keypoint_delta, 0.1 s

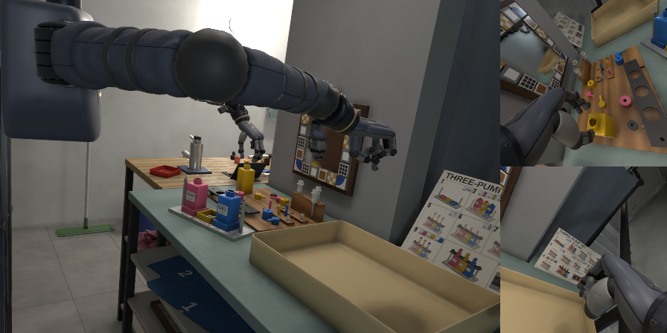R 296 161 864, 40 90 17, 84 -43 33, 0, tips 21 44 80, 18 47 124, 6 44 75, -10 40 66, -22 39 60. L 32 305 1501, 0 100 0, -86 0 52, 40, tips 14 -19 124, 24 -74 125, 6 -74 125, -10 -40 66, -22 -39 59. Base. Camera 456, 3 22 97, 99 -12 0

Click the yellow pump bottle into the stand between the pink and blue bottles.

R500500500t500500500i500501501m500500500r500500500l500499500 L500509500497500503504500498t500500500i500499500r500500500l500500499 B500500500
